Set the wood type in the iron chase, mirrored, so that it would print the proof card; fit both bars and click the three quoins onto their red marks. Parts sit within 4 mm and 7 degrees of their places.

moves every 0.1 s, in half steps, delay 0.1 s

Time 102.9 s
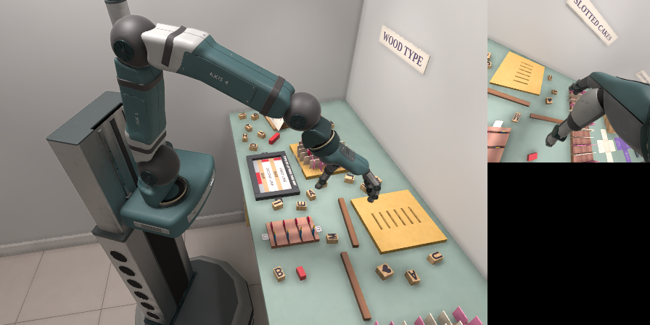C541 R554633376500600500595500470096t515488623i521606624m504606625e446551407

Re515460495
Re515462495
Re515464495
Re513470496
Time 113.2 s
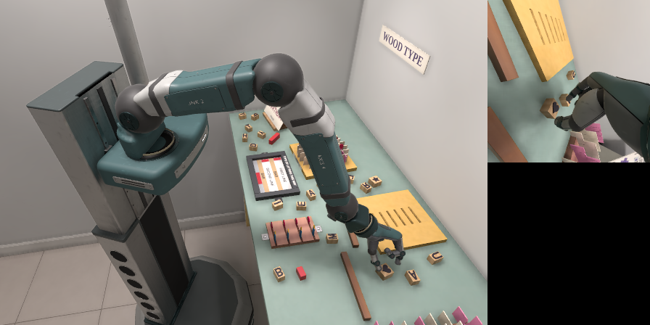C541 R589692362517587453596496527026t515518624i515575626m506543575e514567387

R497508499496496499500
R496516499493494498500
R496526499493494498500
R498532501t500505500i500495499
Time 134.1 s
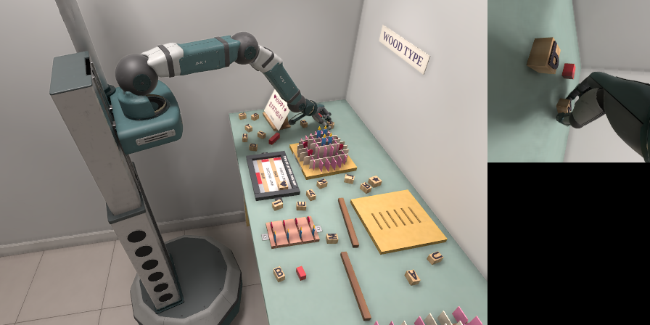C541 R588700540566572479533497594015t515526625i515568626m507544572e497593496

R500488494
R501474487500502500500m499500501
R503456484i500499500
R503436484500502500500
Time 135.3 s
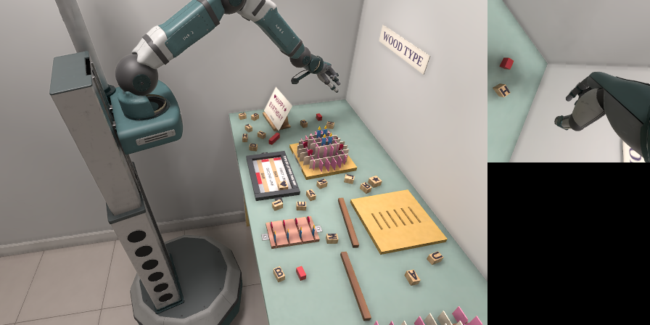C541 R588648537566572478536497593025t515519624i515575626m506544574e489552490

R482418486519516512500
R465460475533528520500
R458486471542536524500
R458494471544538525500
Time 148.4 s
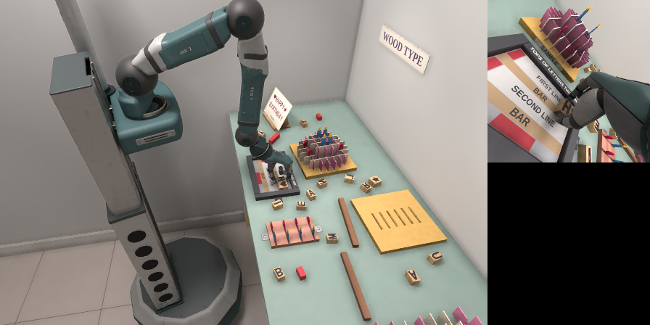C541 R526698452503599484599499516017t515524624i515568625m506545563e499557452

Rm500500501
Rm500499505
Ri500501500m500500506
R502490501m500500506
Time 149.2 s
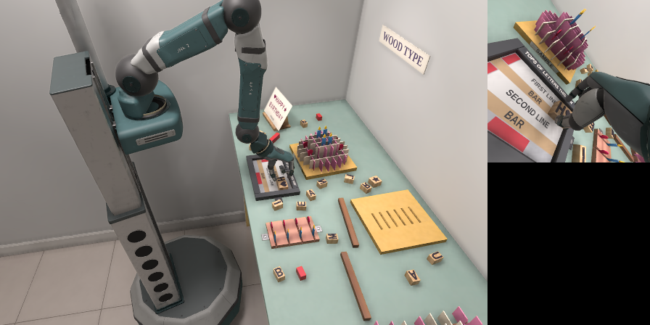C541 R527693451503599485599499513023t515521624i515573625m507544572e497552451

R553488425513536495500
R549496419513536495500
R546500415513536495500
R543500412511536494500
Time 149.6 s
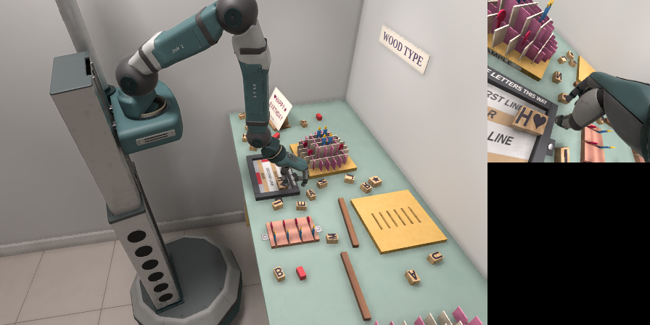C541 R536690439504600493600496492023t515521624i515573625m507544574e495551442

R539500408512536492500
R532498414510532491500
R522498431507524494500
R512500455503514497500
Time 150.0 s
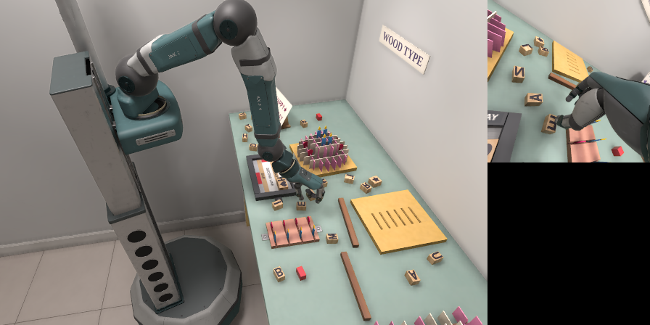C541 R547690419508600502593493463023t515521624i515573625m507544574e494554432

R504500480501506498500
R500500494
hold
R501500498500500500500
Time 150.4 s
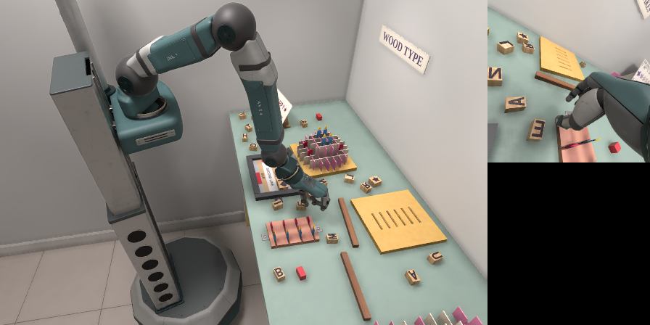C541 R548690413510599504590493457023t515521624i515573625m507544574e494555429

hold
hold
B503500500
B513500500
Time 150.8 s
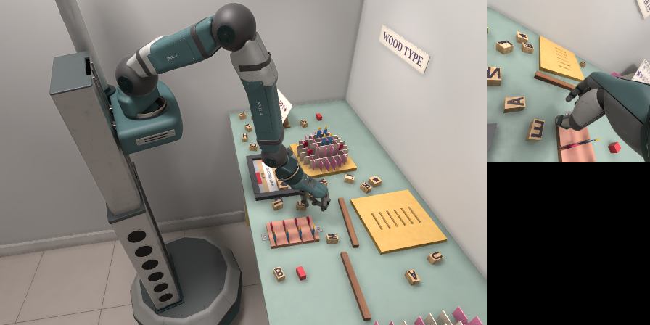C541 R548690413510599504590493457023t515521624i515573625m507544574e494555428

B527500499
B541500499
B551500499
R502500501 B558500499
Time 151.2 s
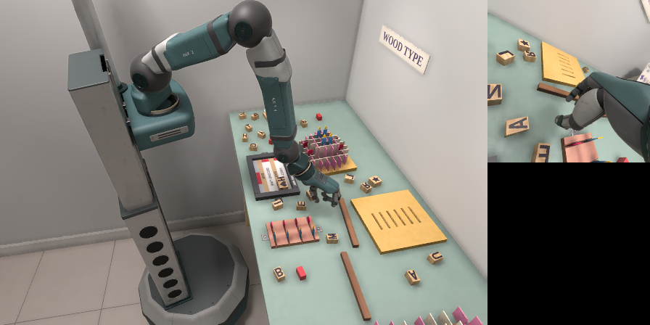C541 R560690418510599504590492457023t515521624i515573625m507544574e503555432

B561500498
B560500498
B556500499
B547500499
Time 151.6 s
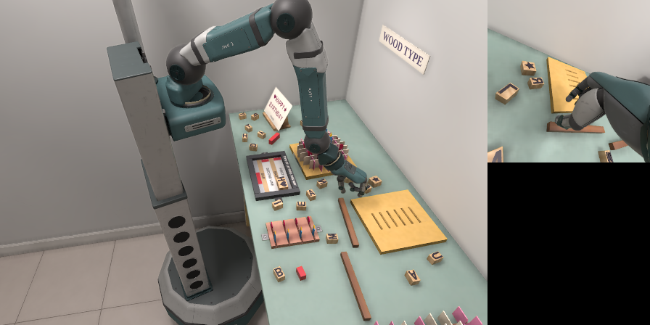C541 R584690427510599503590493456023t515521624i515573625m507544574e526555442

B535500499
B521500499
hold
hold
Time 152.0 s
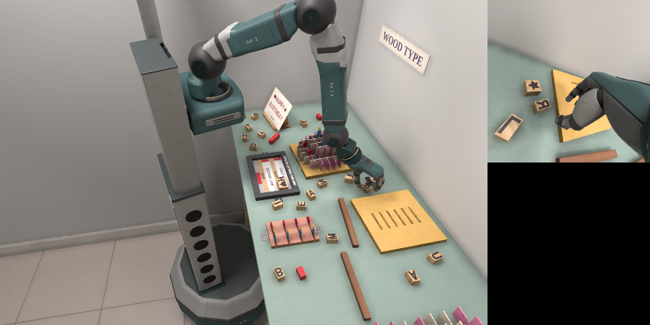C541 R596690432510599503589493456023t515521624i515573625m507544574e541555448

hold
hold
hold
hold
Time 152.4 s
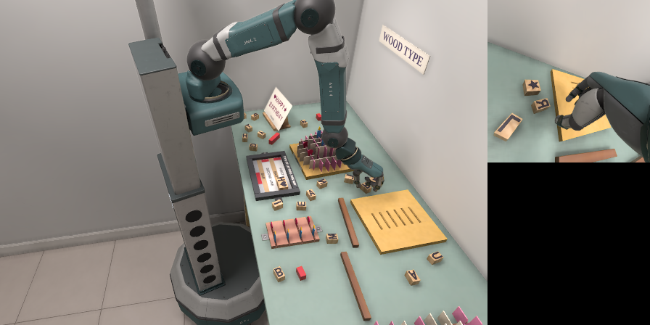C541 R596690432510599503589493456023t515521624i515573625m507544574e541555448

hold
R503500488501504498500t500498500i500502500
R509500473503510497500
R515500448506518496500
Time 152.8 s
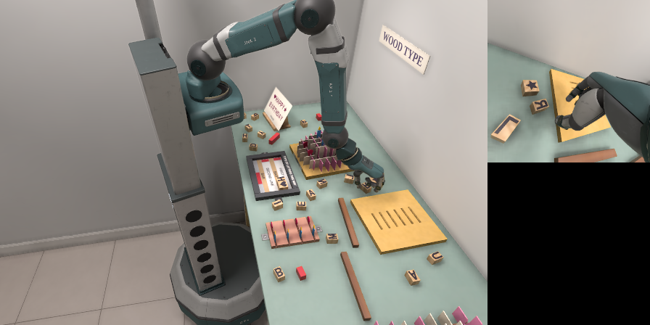C541 R596690430511599504588492454024t515520624i515574625m507544574e541555447

R516500424509526493500
R517500412512530492500
R515500405510530491500
R512500401510532491500
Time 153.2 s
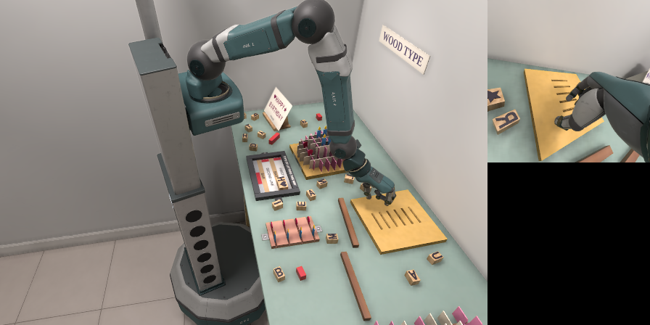C541 R600690415517598509578492438026t515519624i515575625m507544574e539558441

R507502399511532489500
R503500398509532489500
R500500396509530489500
R497500397509530489500
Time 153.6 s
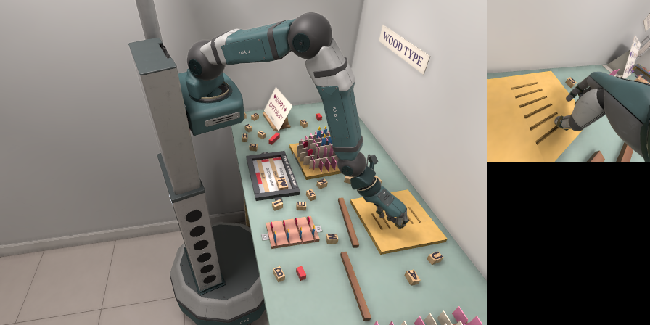C541 R603690394527596511560492421026t515519624i515575625m507544574e536563431

R493502396509530489500
R489502396509530489500
R484500398507528488500
R480500401506528490500
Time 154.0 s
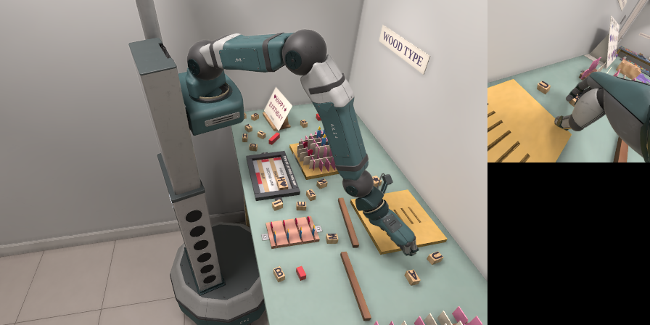C541 R602690372537592511541495409026t515519624i515575625m507544574e532569423

R481500410506524490500
R484500433504518491500
R486502455502512494500
R492500477501506498500
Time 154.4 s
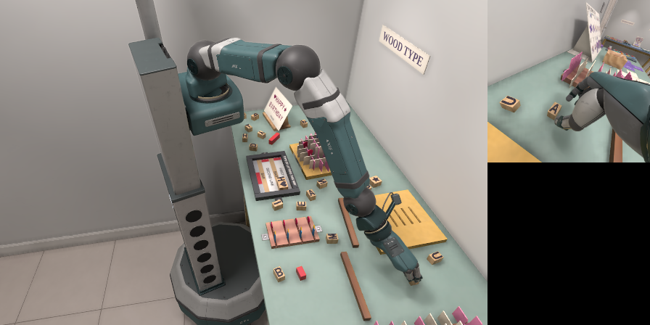C541 R599690356545589508526496403026t515519624i515575625m507544574e528575416

hold
hold
hold
R507504503499500497500
R517508505500500496500
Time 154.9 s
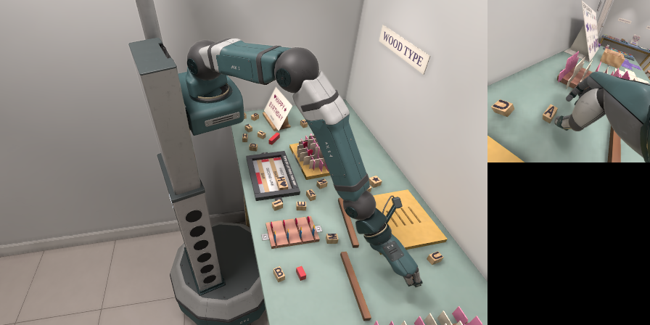C541 R598690354545589508524497403026t515519624i515575625m507544574e527576415

R527514509502500494500
R529520510502500494500
R520528508
R509532504t500505500i500495500
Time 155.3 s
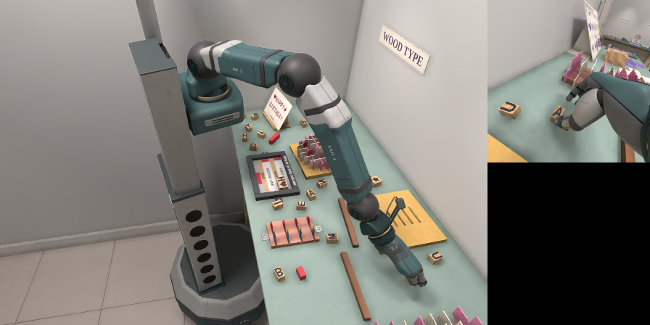C541 R603693355548587509524497403026t515519624i515575625m507544574e529580416

R502526501
R500516500
Rt501506499i501494499
R500502500t501500500i500499500
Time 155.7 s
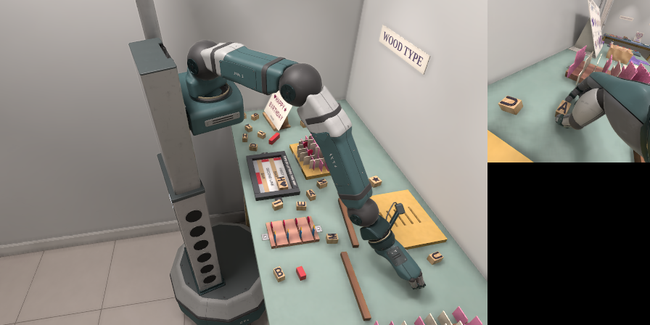C541 R604698356548587509524497403019t515523624i515571625m507544574e530586416

R500502500t500499500
R500504500
R500502500498496504500
R502500501496490509500
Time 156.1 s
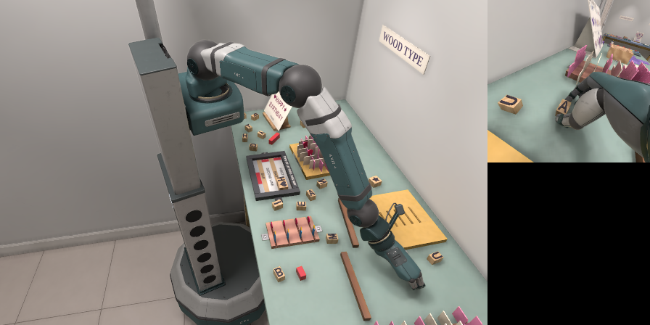C541 R605699356549587509524496403019t515523624i515570625m507544574e530586416

R504498500495484517500t500501500
R504498500493478523500
R504498500490476524500
R504498500489476521500
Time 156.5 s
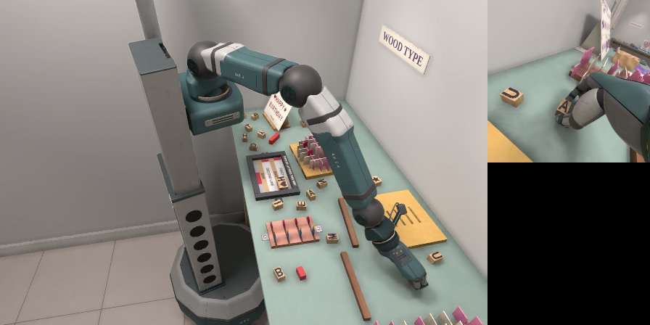C541 R605699356537592510535496406018t515524624i515570625m507544574e531586416

R504500502489474521500
R504500502489474521500
R504500502488474519500
R504498502487474516500
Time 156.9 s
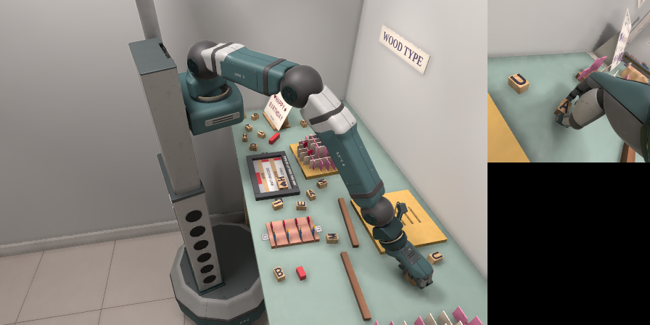C541 R605699356520598508553496415018t515524624i515570625m507544574e531587417

R503498503489478515500
R503500503491482511500
R502500501495490507500
R502500501
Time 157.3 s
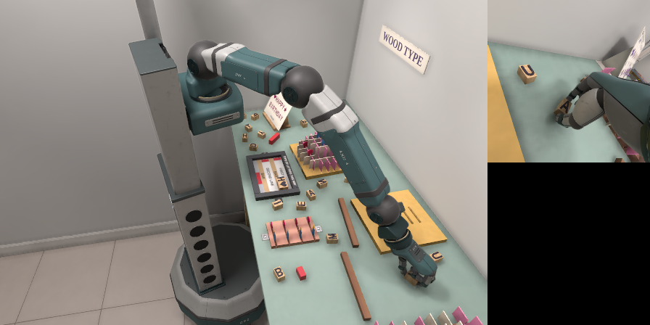C541 R605699356509600503565496424018t515524624i515570625m507544574e532588417

hold
Rt500505500i500495500
hold
Rt500501500i500498500
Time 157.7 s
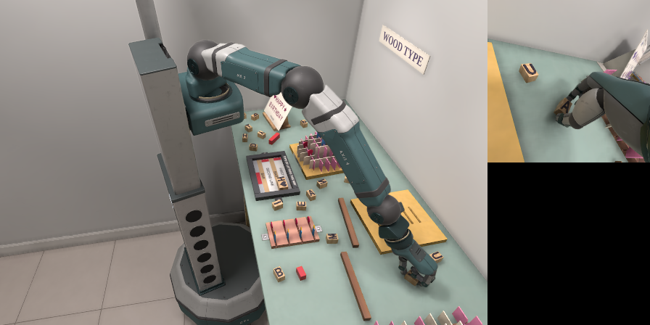C541 R605699356507600501568496426017t515525625i515569626m507544574e532588417

Rt500507498i501492498m500500499
Rt501514496i502486496m500500497
Rt502519495i503482495
R500496500t501518495m500500497
R500484500t501519495i502482495m500500497
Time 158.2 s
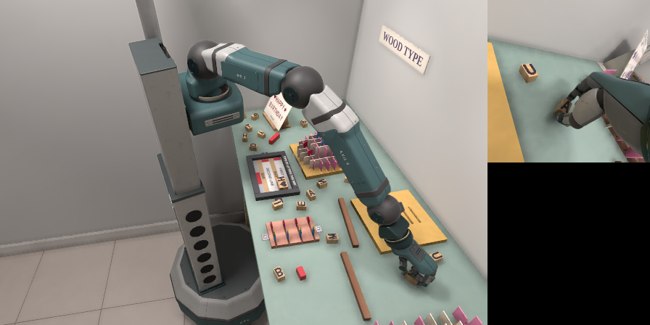C541 R605699356507600502568496426015t515526624i515568625m507544572e532588417

R495468502i502482494m500500497
R480446511m500500497
R465428522
R444430537500502500500t502519495m500500497
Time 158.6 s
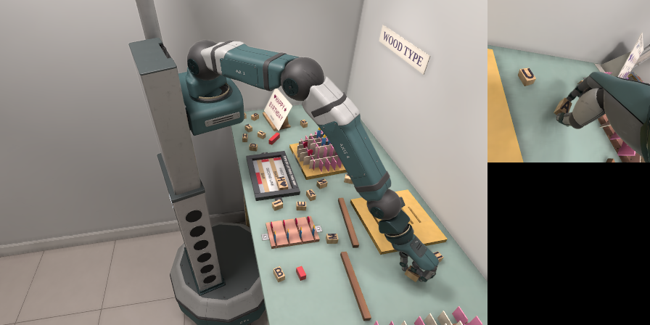C541 R604693357508600501568496426015t515526624i515567625m507544568e531580418

R426446548500504500500
R415460554502504501500m500500497
R414470557502504501500
R413478559502506501500
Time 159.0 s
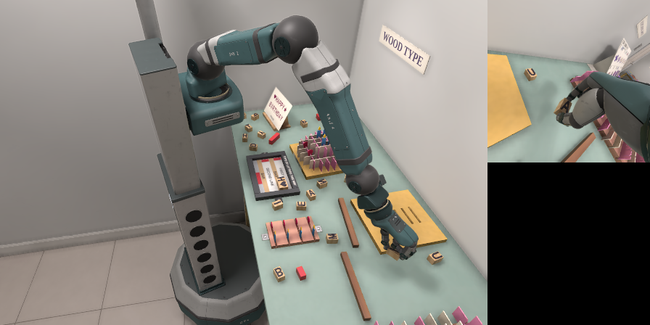C541 R589680366508600501566495425015t515526624i515567625m507544565e526559421

R412484561
R411490563502504501500
R411492563502506501500
R411494565502506501500
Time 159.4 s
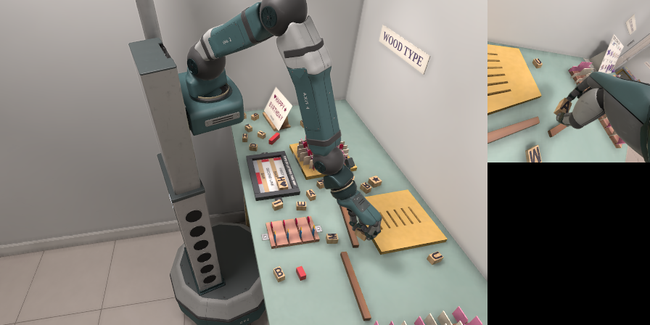C541 R571677379509600501563495423015t515526624i515567625m507544563e519546424

R416498563502504501500
R431500552502504501500
R452500537
R475500520
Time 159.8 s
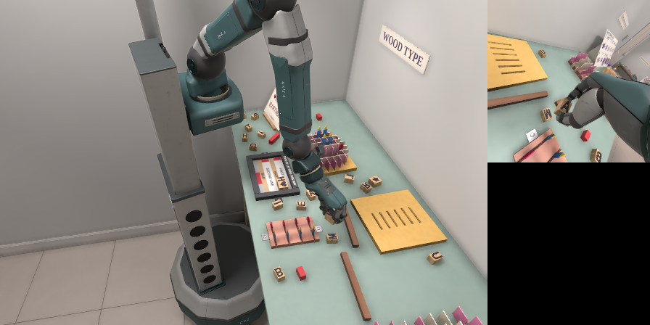C541 R554676392509600501561495421015t515526624i515567625m507544563e515539426

R491500507500500500500
hold
hold
hold
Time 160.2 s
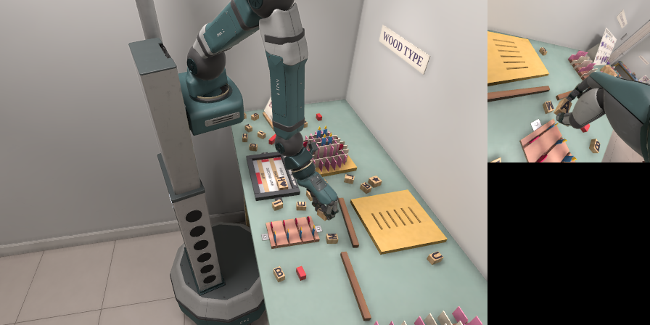C541 R550676394509600501560495420015t515526624i515567625m507544563e514538427

B498500504
B494500513
Rt503519495i502483495m500501499 B489500523
R500500500 B484500533
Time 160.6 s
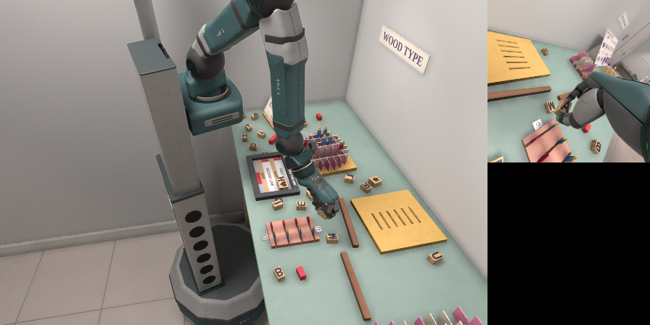C541 R551676396509600501562496422015t515526624i515567625m507544563e514538427

B480499541
B477499550
B473499556
B470498562
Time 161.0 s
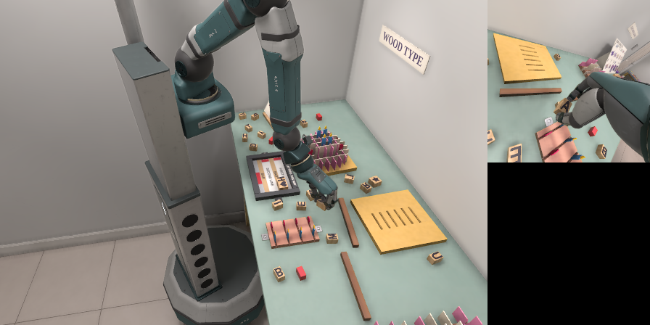C541 R551676405509600503572496430015t516526624i515567625m507545563e511538431

R500498500 B467498569
B465498573
B463497577
B461497581
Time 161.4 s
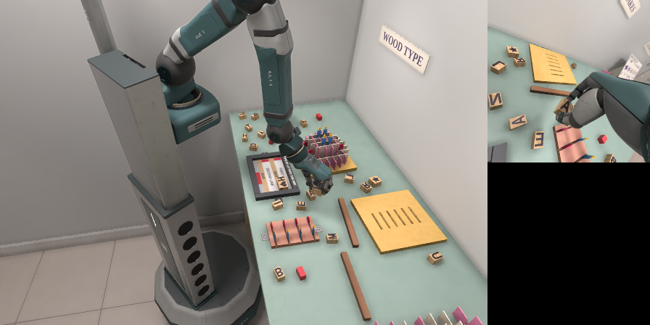C541 R550676420508600504584496447015t516526624i515567625m507545562e505538436

R499500501 B460497581
B460497582
B460497583
B461497581
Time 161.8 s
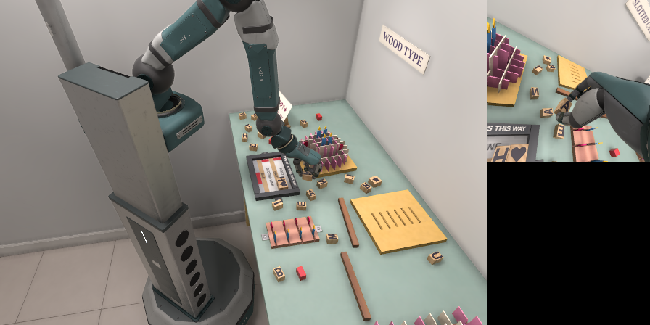C541 R545676434507600506594496466015t516526624i515567625m507545562e497538441

B462497578
B464497575
B467497569
B469497563
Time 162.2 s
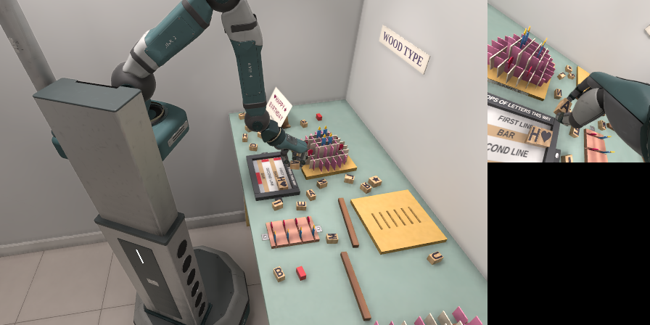C541 R535676450505600508600496492015t516526624i515567625m507545562e488538444

B472498555
R502500499t501519494 B476498548
B479498542
B483499534
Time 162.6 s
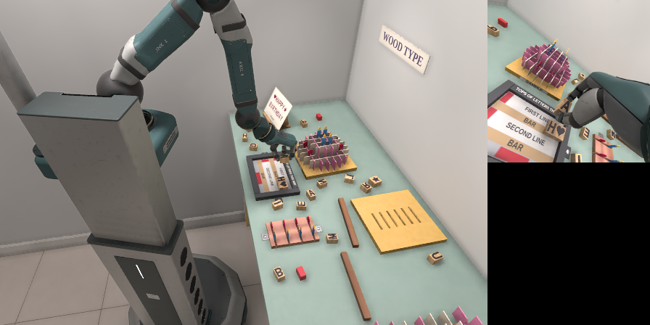C541 R528676458504600508600495508015t516526624i515567625m507545562e482538444

B488499524
R500500500 B493499516
R500500500 B497499509
hold
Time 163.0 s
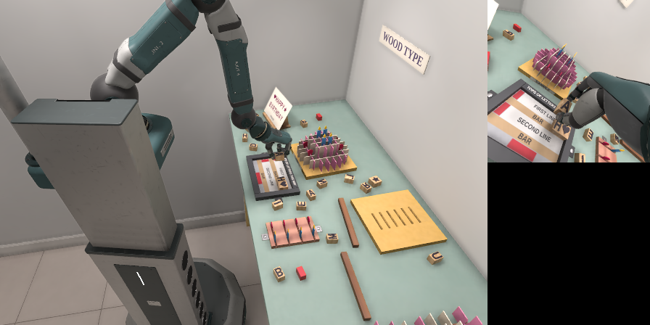C541 R524676460503600509599496515015t516526624i515567625m507545562e479538444

hold
R502522498 B500500500
R502546496500502502500
R502558498
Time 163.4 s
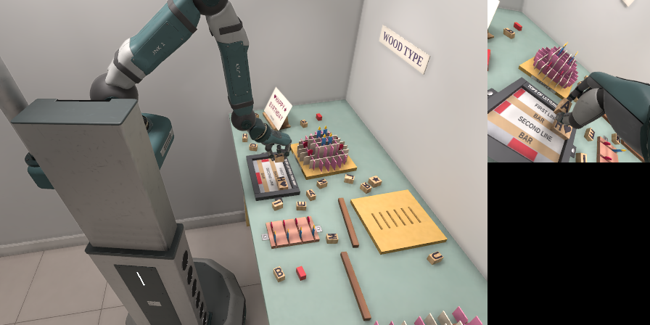C541 R524679460503600508599496514015t516526624i515567625m507545562e480540444

R502554500
R500532500t500519495i503482495
hold
R498500498
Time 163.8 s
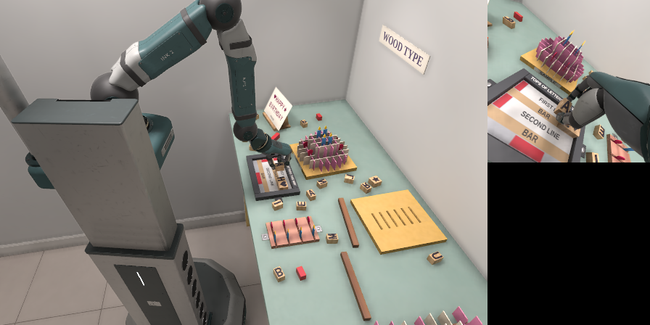C541 R525688460502600509599496514015t515526624i515567625m507545562e486549445

hold
R500502500
R500506496498496498500
R501512494494494499500
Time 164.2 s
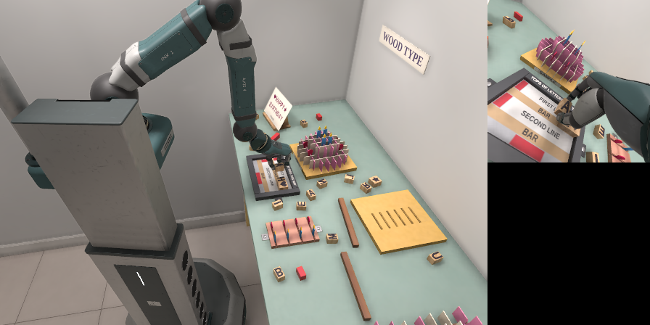C541 R524688460502600509599496514015t515526624i515567625m507545562e486549445

R501524494494494501500
R501534494494494501500
R500532496
R500526498
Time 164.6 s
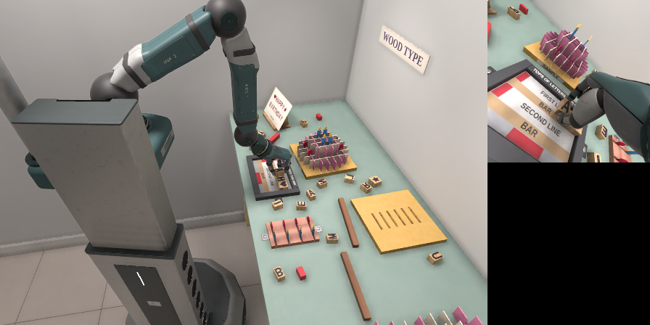C541 R525694458502600504598497519015t515526624i515567625m507545562e488553445

R500520500
R500514498
R502508496500502500500
R501504494
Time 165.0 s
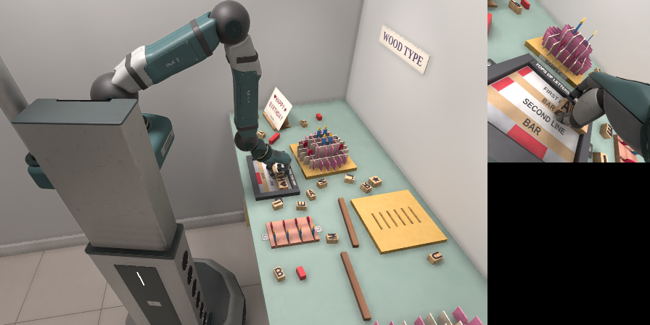C541 R525697458502600504598497518015t515526624i515567625m507545562e490558446

R500502496
hold
hold
Rt501509498i501491498
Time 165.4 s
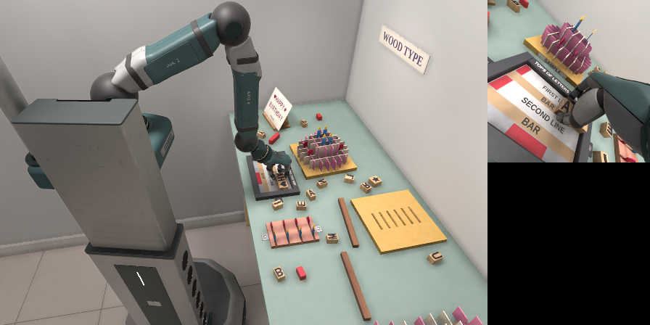C541 R525698457502600504598497518015t515526624i515567625m507545562e491558445

Rt501500500i500499500
Rt500498500i500502500
Rt500496500i500504500
Rt499495500i500505500m500499503
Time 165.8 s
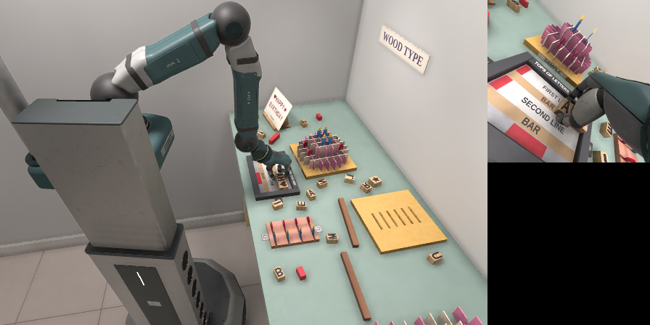C541 R525698457502600504598497518018t515524624i515570626m507545562e491558445

Rt500496500m500499506
Rt500498500i500501500
Rm500500506
R500492500m500500506
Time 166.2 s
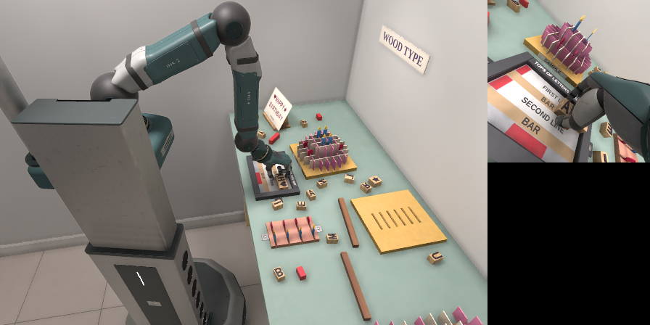C541 R525698457502600504598497518024t515520624i515574626m507544568e491558445

R500476500
R502450504
R509420509502500500500m499500501
R518404520
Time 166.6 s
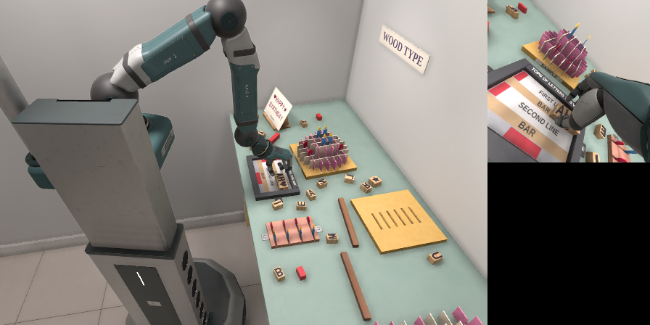C541 R525690458503600504598497518024t515520624i515573626m507544573e488553445

R530402533504500500500
R542414550506498499500t501503500i501496500
R554430567508498501500t501509498i501490498m500500499
R559448578508498501500t500504499i500496499m500500501
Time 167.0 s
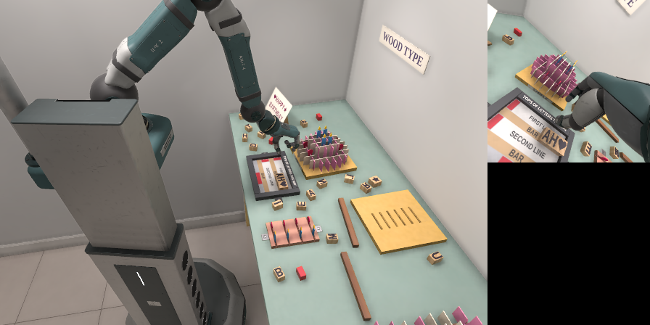C541 R532671466503600508598496518021t515522624i515571626m506544574e477537445

R560462588510498501500t501509498i501491498m500500499
R559474594510498501500t500500501i500499500m500500501
R555486599510498501500t501506499i501493499m500500498
R551494601510498501500t499495501i499506501m500500501
